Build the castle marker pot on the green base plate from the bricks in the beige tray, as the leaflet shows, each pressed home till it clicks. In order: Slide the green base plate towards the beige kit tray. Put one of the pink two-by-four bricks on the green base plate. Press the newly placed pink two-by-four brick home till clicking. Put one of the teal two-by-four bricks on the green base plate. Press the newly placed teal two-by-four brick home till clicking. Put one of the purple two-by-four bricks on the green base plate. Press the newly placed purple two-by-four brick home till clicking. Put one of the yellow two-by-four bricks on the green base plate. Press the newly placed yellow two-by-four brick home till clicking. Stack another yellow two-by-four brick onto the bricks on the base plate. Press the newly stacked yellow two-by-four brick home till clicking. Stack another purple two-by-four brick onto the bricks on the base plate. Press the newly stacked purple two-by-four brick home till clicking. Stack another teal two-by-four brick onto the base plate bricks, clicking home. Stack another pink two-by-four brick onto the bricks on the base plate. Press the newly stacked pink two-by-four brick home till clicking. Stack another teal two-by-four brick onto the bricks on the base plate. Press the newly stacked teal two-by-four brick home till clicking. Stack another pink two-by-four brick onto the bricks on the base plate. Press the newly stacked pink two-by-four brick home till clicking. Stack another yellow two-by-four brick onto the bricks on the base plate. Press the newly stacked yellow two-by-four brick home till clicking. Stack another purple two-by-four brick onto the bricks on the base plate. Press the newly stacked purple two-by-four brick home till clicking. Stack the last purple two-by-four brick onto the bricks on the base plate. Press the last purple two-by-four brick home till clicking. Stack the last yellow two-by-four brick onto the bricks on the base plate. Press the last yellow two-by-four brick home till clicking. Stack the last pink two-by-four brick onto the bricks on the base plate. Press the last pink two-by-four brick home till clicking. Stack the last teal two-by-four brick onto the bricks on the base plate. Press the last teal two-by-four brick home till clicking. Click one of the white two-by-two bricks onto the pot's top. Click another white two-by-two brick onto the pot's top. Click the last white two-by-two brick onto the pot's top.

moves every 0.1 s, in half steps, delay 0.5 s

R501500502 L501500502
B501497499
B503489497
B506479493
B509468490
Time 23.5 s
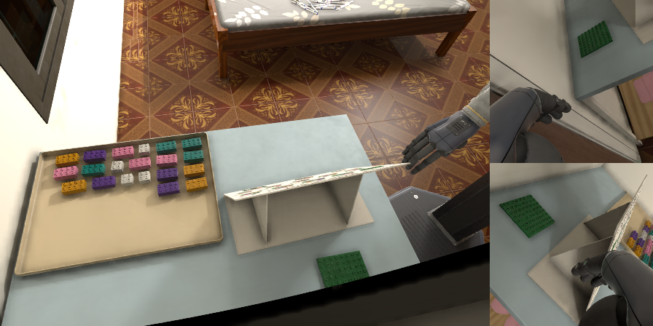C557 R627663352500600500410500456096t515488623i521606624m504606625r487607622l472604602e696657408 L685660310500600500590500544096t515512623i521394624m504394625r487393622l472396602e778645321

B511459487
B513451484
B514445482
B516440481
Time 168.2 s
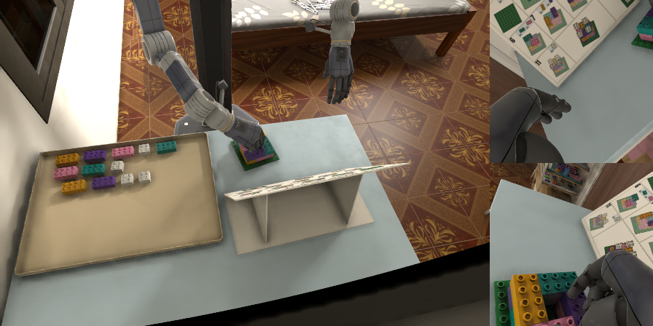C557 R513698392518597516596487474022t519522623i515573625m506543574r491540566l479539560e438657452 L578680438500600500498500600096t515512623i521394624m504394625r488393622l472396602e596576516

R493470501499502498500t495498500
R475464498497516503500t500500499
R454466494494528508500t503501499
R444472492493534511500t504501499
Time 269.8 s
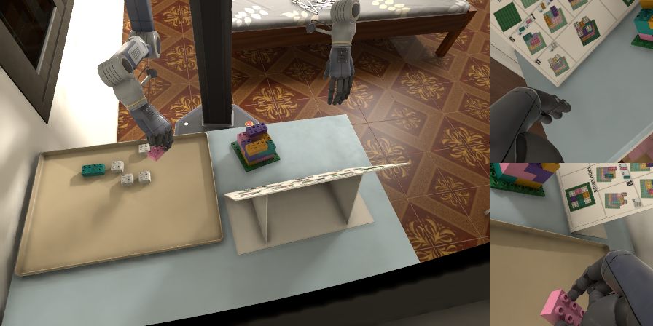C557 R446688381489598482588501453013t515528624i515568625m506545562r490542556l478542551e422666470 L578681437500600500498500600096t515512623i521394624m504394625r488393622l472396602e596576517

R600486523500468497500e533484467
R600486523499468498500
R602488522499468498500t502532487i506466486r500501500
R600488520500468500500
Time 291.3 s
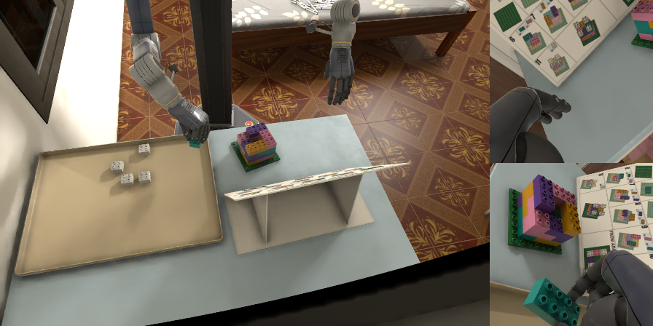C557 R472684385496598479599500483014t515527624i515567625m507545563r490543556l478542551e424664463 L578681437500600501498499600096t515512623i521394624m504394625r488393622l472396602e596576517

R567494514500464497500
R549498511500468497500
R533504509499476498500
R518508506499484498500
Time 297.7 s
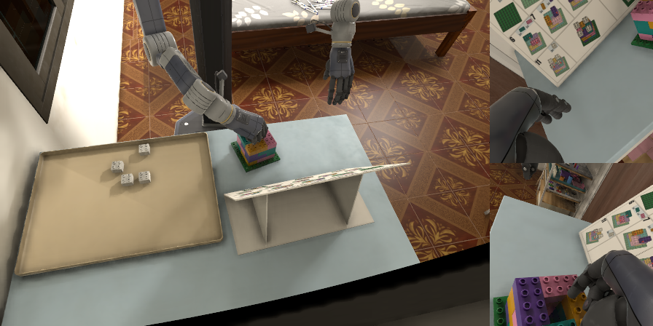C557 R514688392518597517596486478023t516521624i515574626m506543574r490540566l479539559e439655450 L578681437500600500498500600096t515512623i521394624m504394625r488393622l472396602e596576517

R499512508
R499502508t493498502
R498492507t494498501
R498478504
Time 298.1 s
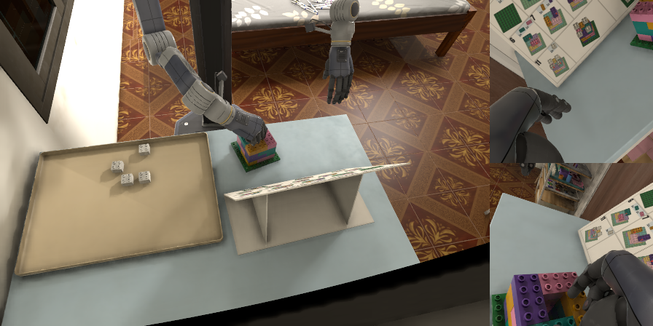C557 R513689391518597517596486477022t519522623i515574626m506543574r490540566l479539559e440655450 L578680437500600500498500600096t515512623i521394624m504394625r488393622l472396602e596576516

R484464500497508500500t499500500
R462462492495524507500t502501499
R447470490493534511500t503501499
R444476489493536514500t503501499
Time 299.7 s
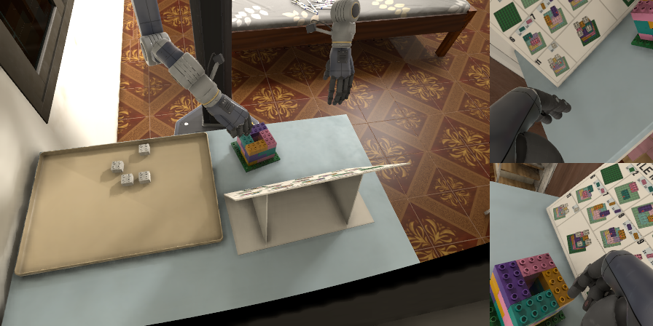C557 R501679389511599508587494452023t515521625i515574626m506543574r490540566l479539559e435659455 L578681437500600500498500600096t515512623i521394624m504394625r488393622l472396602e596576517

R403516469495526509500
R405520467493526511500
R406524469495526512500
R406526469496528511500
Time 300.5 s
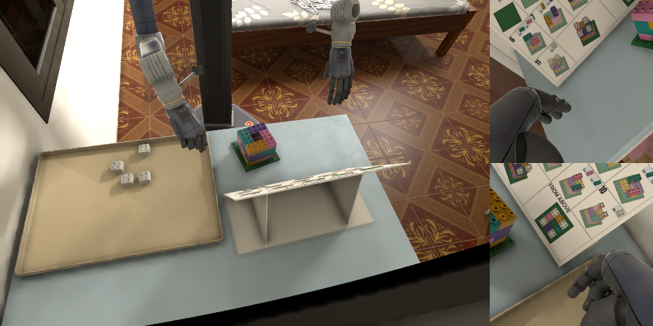C557 R468683377498600499562500422023t515521625i515574626m506543574r490540566l479539559e428664463 L578681437500600500498500600096t515512623i521394624m504394625r488393622l472396602e596576517

R423530473495526509500
R435528479493526511500
R456526488495520509500
R475522492497514505500
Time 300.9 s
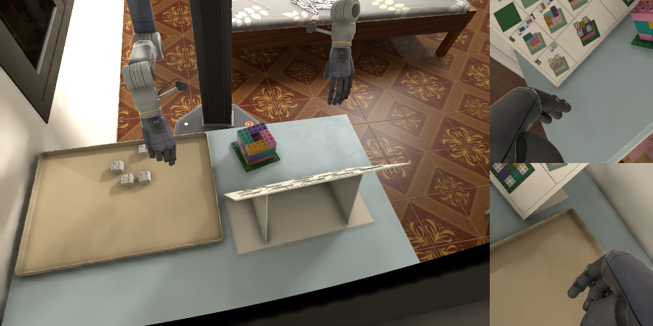C557 R447690370490599497545502411023t515521625i515574626m506543574r490540566l479539559e425665465 L578681437500600500498500600096t515512623i521394624m504394625r488393622l472396602e596576517

R487516497497508503500
R496510501
R498506501
R500504503
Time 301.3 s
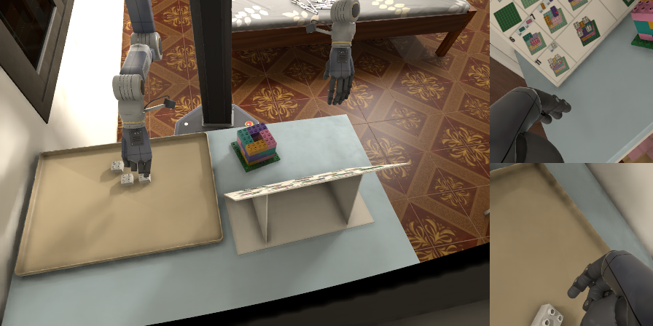C557 R431696365482598496527501404023t515521625i515574626m506543574r490540566l479539559e424665466 L578681437500600500498500600096t515512623i521394624m504394625r488393622l472396602e596576517

R500504503
hold
R498500501
hold
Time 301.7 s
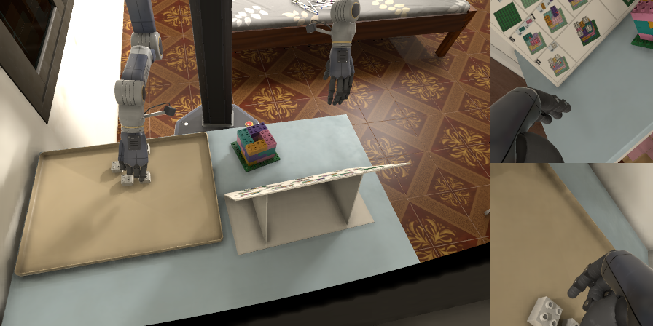C557 R429700364480598496522500402023t515521625i515574626m506543574r490540566l479539559e424665467 L578681437500600500498500600096t515512623i521394624m504394625r488393622l472396602e596576517

hold
R497510503
R497522503
R497526503
R498522501
R498516501
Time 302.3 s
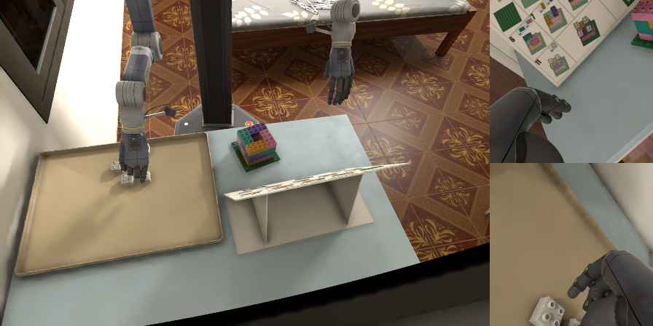C557 R429700364480598495522500402023t515521625i515574626m506543574r490540566l479539559e424665467 L578681437500600500498500600096t515512623i521394624m504394625r488393622l472396602e596576517

R498510501
hold
hold
hold
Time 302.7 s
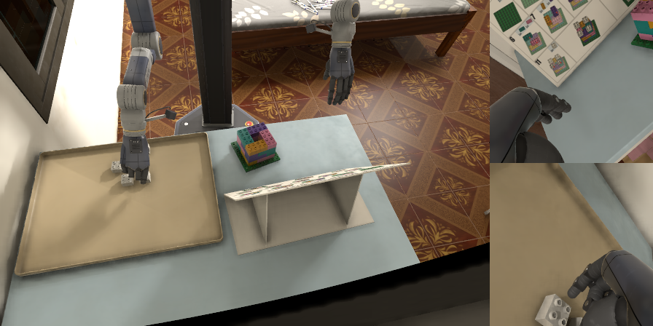C557 R429704364480598496522500402023t515521625i515574626m506543574r490540566l479539559e424666468 L578681437500600500498500600096t515512623i521394624m504394625r488393622l472396602e596576517

Rt500505500i500494500
hold
Rt500505500i500494500
Rt500505500i500494500
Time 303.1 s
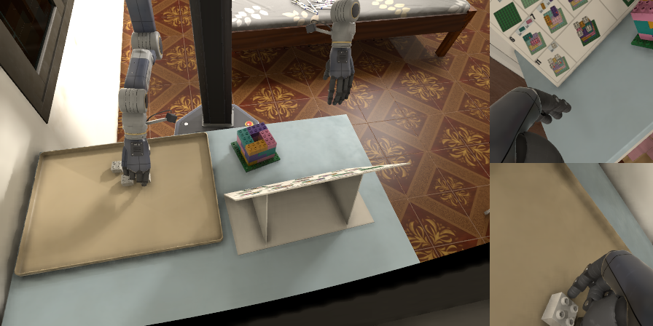C557 R429707364480598495522500402023t515521625i515574626m506543574r490540566l479539559e424666468 L578681437500600500498500600096t515512623i521394624m504394625r488393622l472396602e596576517

Rt500507498i501492498r500500499
Rt502519494i503480493m500500497r500500497l500500498
Rt503531488i505469487
Rt504533487i506468487m500500497r500500497l501500497
R498490501t504533487m500500497r500500497
R500474503i500468486m500500497r500500497l501501497
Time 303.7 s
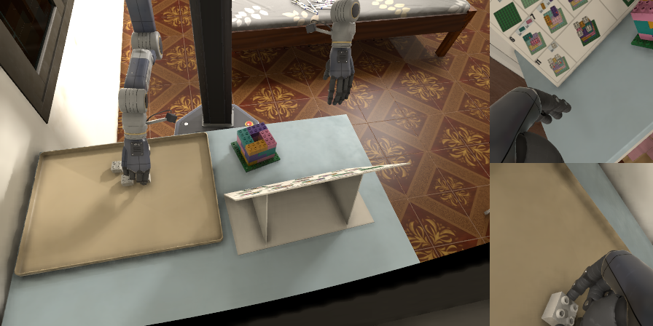C557 R429707364480598495522500402016t515525625i515569626m506543574r490540566l479539559e424666468 L578681437500600500498500600096t515512623i521394624m504394625r488393622l472396602e596576517

R509456505t507532487i505468486m500500497r500500497
R528444508500498500500m500500497r500500497l500500498
R554444515500496500500m500500497l500500498
R580454524500494500500m500500497r500501497l500500498
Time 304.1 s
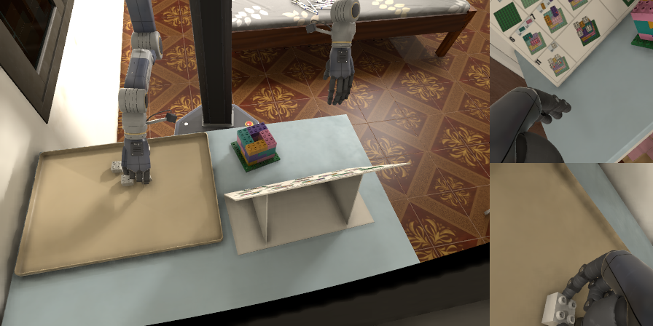C557 R429707364480598496522500402013t513527624i518567625m506544571r490540563l479539557e424666468 L578681437500600500498500600096t515512623i521394624m504394625r488393622l472396602e596576517

R595468530501494502500
R601476530501494502500m500501497l500501499
R602480529502494499500
R605484529502494499500r499501499l500501499
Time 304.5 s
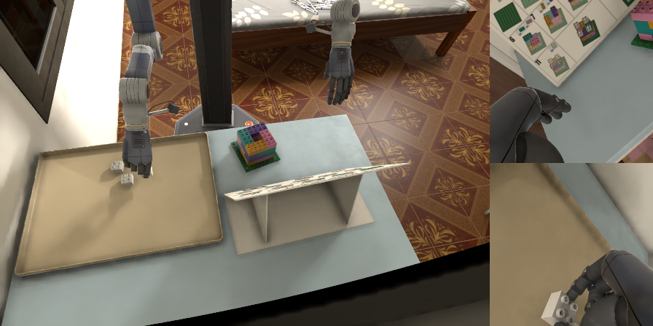C557 R433697365480598495523500403013t516527624i516567625m506544567r491540560l479540554e424665467 L578681437500600500498500600096t515512623i521394624m504394625r488393622l472396602e596576517

R604484531500494500500
R604484531500494500500
R604484531
R604482531499494498500t504531488r500502499l500501499
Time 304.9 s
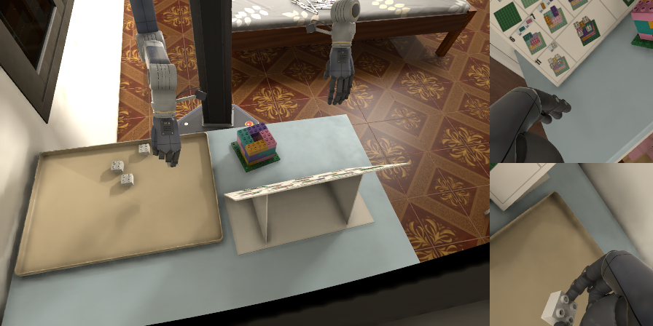C557 R455690371479598494527500404014t516527624i516567625m506544564r491541557l479540552e428665466 L578681437500600501498499600096t515512623i521394624m504394625r488393622l472396602e596576517

R604482531499494498500
R602484529502494499500
R604484531502494499500
R604484531500494500500
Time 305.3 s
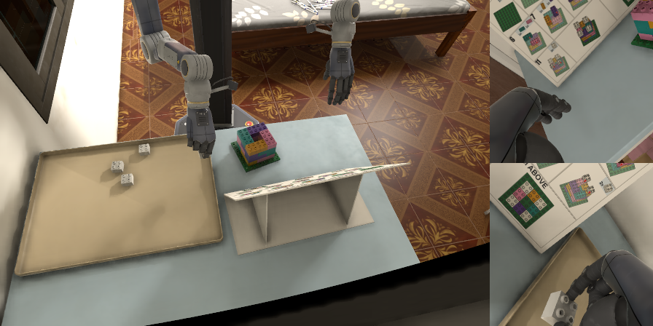C557 R478687377480598494531501405014t516527624i516567625m506545563r490542556l478541551e433663463 L578681437500600500498500600096t515512623i521394624m504394625r488393622l472396602e596576517

R597486528499494498500
R586490525499494498500
R566496520499494498500
R546502514
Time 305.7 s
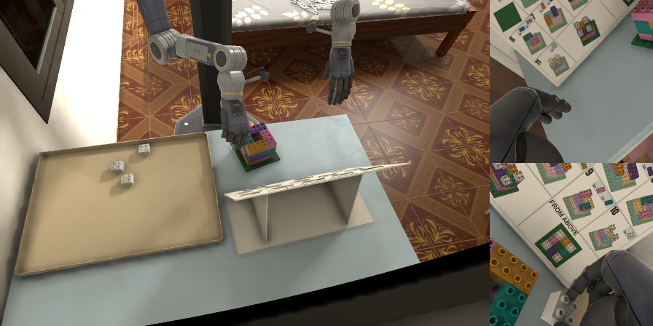C557 R501683382480598493535501406014t516527624i516567625m506545563r490543556l478542550e443659458 L578681437500600500498500600096t515512623i521394624m504394625r488393622l472396602e596576517

R525506508502498499500
R509508505
R500506503
R497506503
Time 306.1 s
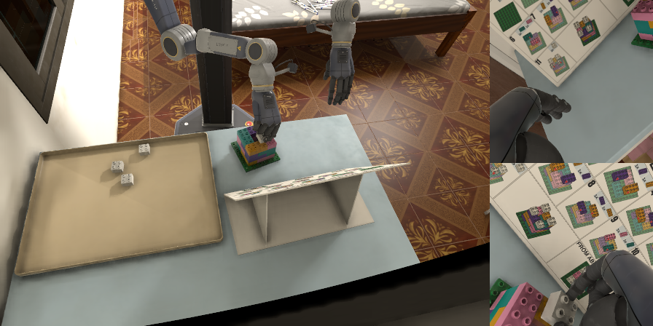C557 R522681388480598492539500408014t516527624i516567625m506545563r490544556l478542550e454652454 L578681437500600500498500600096t515512623i521394624m504394625r488393622l472396602e596576517

hold
R496502501
hold
hold
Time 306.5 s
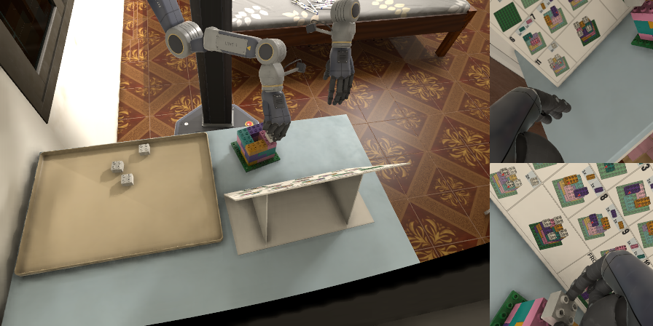C557 R528683389481598492540501409014t516527624i516567625m506545563r490544556l478542550e459649454 L578681437500600500498500600096t515512623i521394624m504394625r488393622l472396602e596576517

R498498501
hold
hold
R497504503497502500500
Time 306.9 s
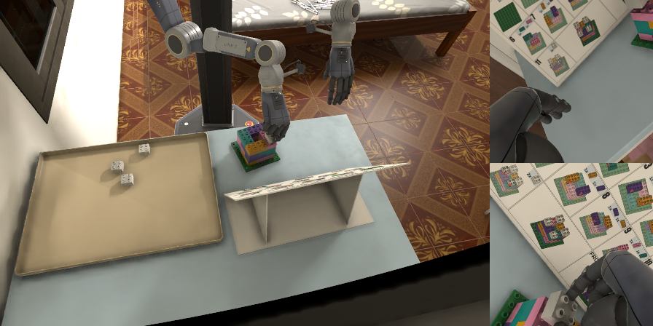C557 R527684389481598492541501409014t516527624i516567625m506545563r490544556l478542550e458649454 L578681437500600500498500600096t515512623i521394624m504394625r488393622l472396602e596576517

R495510504494502499500
R495512504496502501500
R497508503
R498512501
R498516501
R497522503
R497526503t505532487
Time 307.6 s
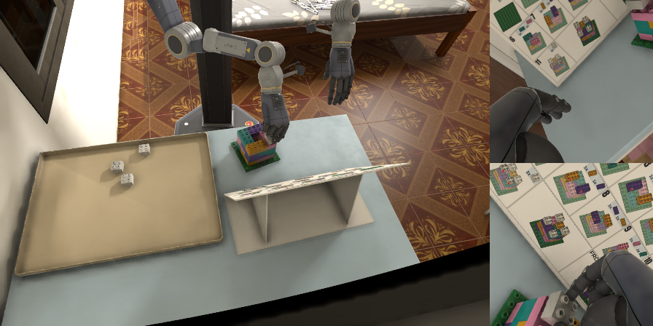C557 R527685389481598491540499408014t516527624i516567625m506545563r490544556l478542550e458650455 L578681437500600500498500600096t515512623i521394624m504394625r488393622l472396602e596576517

R497522503
hold
R497516503t504532488
R496512501
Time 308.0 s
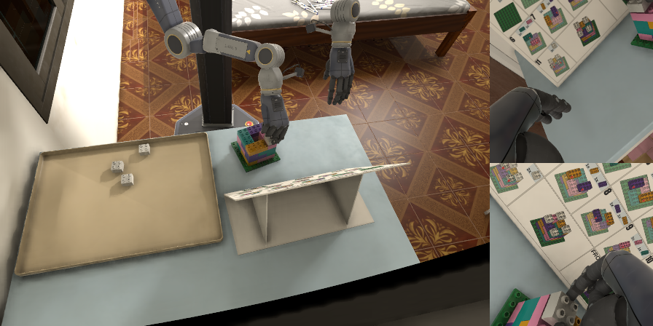C557 R527687389481598490539498408014t515527624i516567625m506545563r490544556l478542550e458650455 L578681437500600500498500600096t515512623i521394624m504394625r488393622l472396602e596576517

R496508501
R497504503
R497504503
hold
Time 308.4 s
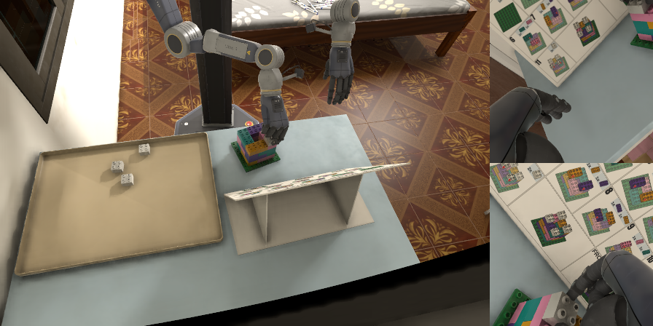C557 R527688389481598489539497408014t515527624i516567625m506545563r490544556l478542550e458650455 L578681437500600500498500600096t515512623i521394624m504394625r488393622l472396602e596576517

hold
Rt502517495i502483495
Rt499500500i500499500
Rt500498500i500501500
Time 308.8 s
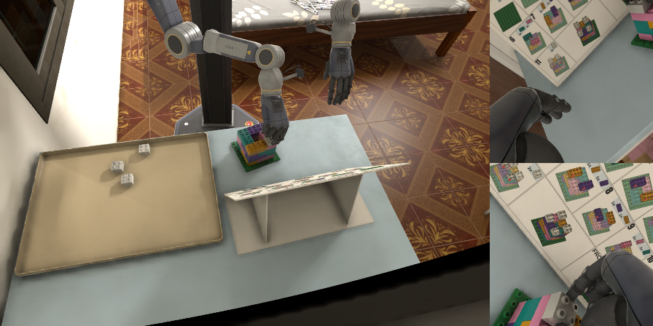C557 R527687389480598490539498408014t515527624i516567625m506545563r490544556l478542550e458650455 L578681437500600500498500600096t515512623i521394624m504394625r488393622l472396602e596576517

Rt500498500i500503500
Rt500497500i500503500
Rt500497500i500503500
R497498503t500497500
Rt500497500i500501500m500499503r500499502l500499501
R497494503m500500506r500496504l501498505
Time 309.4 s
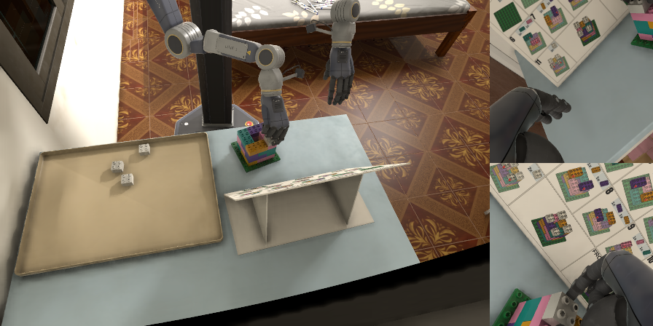C557 R527688389480598490539498408017t515524624i516569625m506545563r490544556l478542550e458650455 L578681437500600500498500600096t515512623i521394624m504394625r488393622l472396602e596576517

R498490501t500499500i499501500m500500506r500498504l500498504
R498482501m500500506r500499507l501498506
R498470501m500499505r500500505
R491460502500506500500m500499505r500500504l501500504
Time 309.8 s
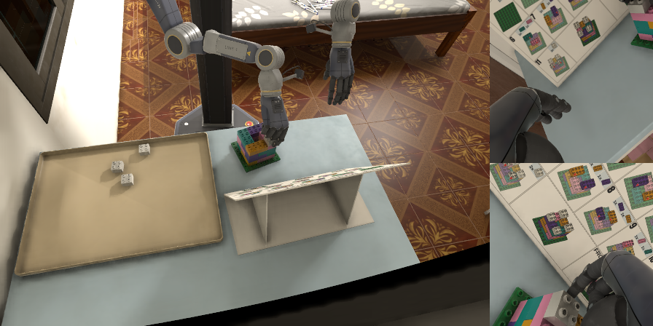C557 R527688389480598490539499408022t514521624i516572625m506545563r490543556l478542550e457650455 L578681437500600500498500600096t515512623i521394624m504394625r488393622l472396602e596576517

R478456505502518499500t501501500m500500502r500500502l500500502
R470456507502526499500m500500502r500500502
R468462506502528499500l500500501
R475474505503522500500
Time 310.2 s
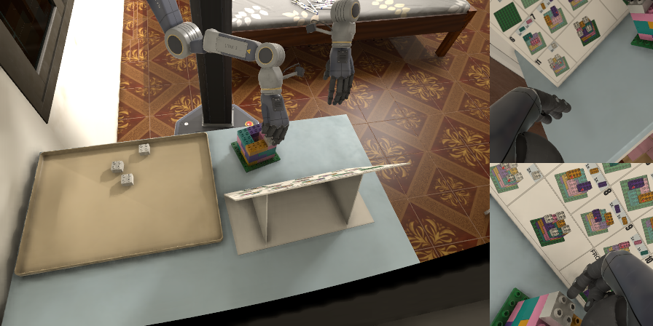C557 R527685389480598490539499408023t514520624i515573625m506544570r490541562l478539556e458650455 L578681437500600500498500600096t515512623i521394624m504394625r488393622l472396602e596576517

R488488505
hold
hold
R480498501
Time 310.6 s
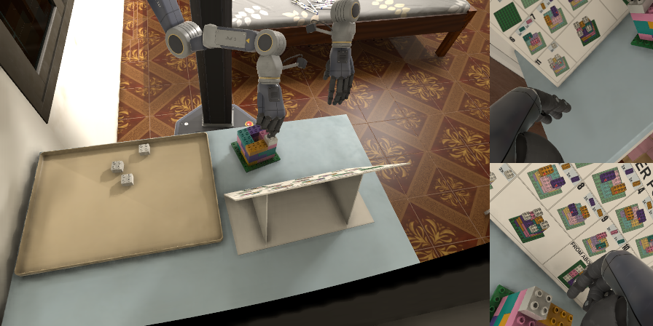C557 R522676390480598494526499403023t515521624i515573625m506543574r490541565l478539559e459649454 L578681437500600500498500600096t515512623i521394624m504394625r488393622l472396602e596576517

R460498502
R436500501
R418502501
R401508500500502500500
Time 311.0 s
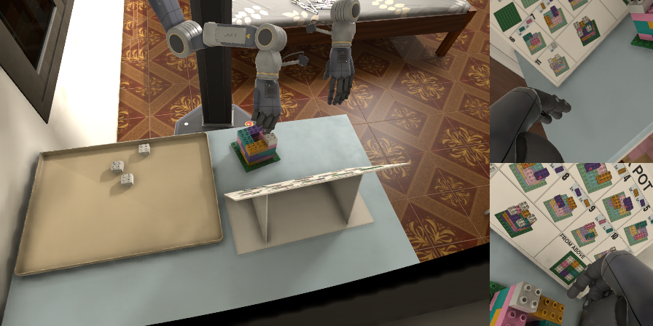C557 R520674391479598496519500402022t515521624i515573625m506543574r490541566l479539560e459648454 L578681437500600500498500600096t515512623i521394624m504394625r488393622l472396602e596576517

R392512499
R391518500
R391522500
R391526500
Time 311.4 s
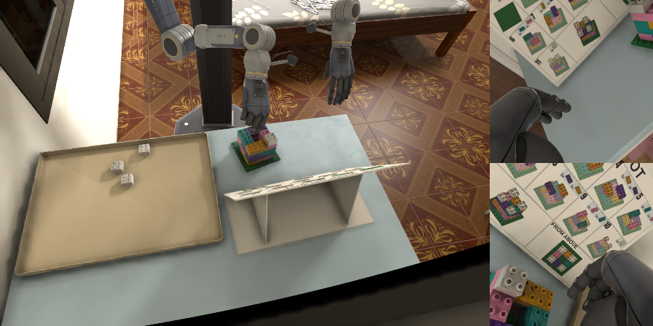C557 R510674391480598496519500402022t515521624i515573625m506543574r490541566l479539560e454652455 L578681437500600500498500600096t515512623i521394624m504394625r488393622l472396602e596576517

R391528500
R392530502
R393530500
R392530499
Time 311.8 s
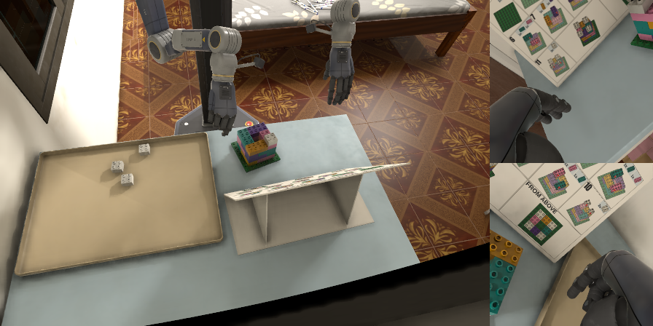C557 R487678391480598496518500402022t515521624i515573625m506543574r490541566l479539560e440661462 L578681437500600500498500600096t515512623i521394624m504394625r488393622l472396602e596576517

R391532500
R392532502
R396532501
R406532500
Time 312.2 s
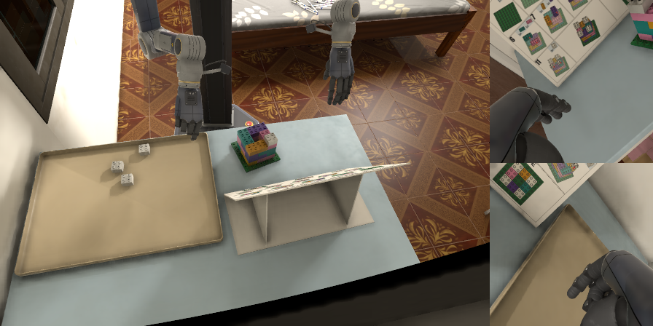C557 R464684391480598496518500402022t515521624i515573625m506543574r490541566l479539560e429667474 L578681437500600500498500600096t515512623i521394624m504394625r488393622l472396602e596576517

R422530500500502500500
R443528501
R464524501
R483518501
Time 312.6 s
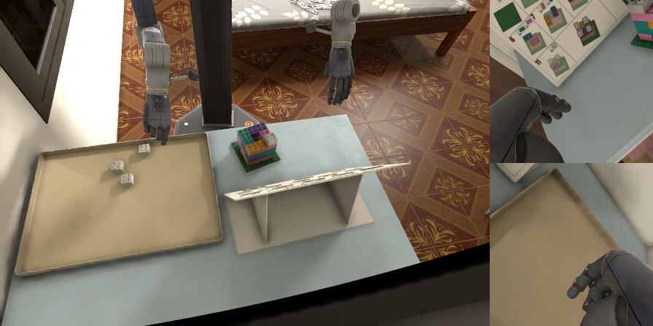C557 R440691391480598496518500402022t515521624i515573625m506543574r490541566l479539560e423669486 L578681437500600500498500600096t515512623i521394624m504394625r488393622l472396602e596576517

R494510502
R500506503
R500506503
hold
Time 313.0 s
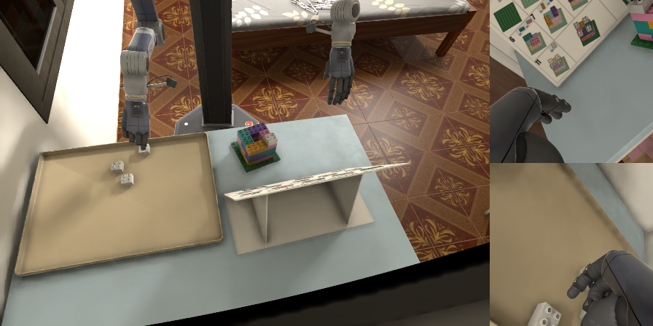C557 R425698391480598497518500402022t515521624i515573625m506543574r490541566l479539560e422669491 L578681437500600500498500600096t515512623i521394624m504394625r488393622l472396602e596576517

R498502501
hold
hold
hold
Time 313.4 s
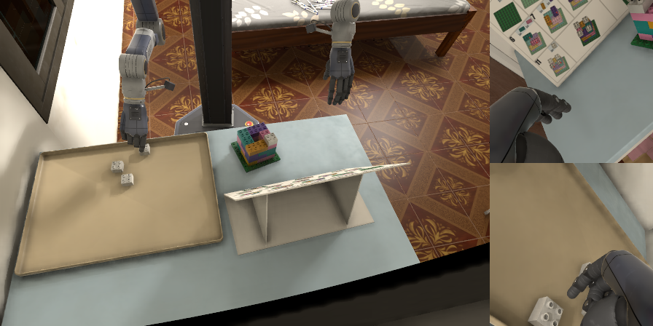C557 R424700391480598497518500402022t515521624i515573625m506543574r490541566l479539560e422669492 L578681437500600500498500600096t515512623i521394624m504394625r488393622l472396602e596576517

R498510501
R498522501497500500500
R497526503
R498522501
R498516501500500500500
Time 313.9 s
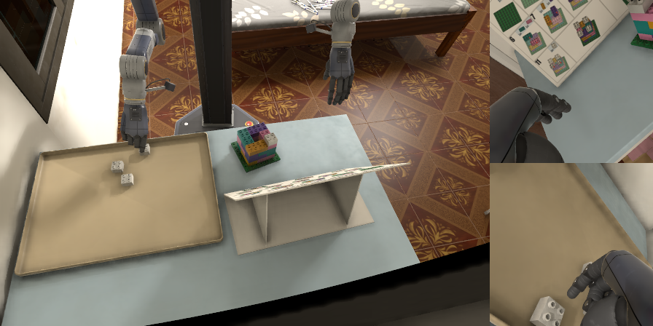C557 R424701391479598497518500402022t515521624i515573625m506543574r490541566l479539560e422669493 L578681437500600500498500600096t515512623i521394624m504394625r488393622l472396602e596576517

R498510501
hold
hold
hold
